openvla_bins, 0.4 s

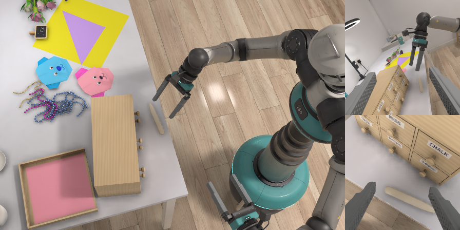R -31 -30 1576, -51 70 50, -66 -69 29, 80. L 147 200 1291, -45 -79 43, 82 -17 55, 80. Camera 1544, 4 -43 -90

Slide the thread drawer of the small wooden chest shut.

done
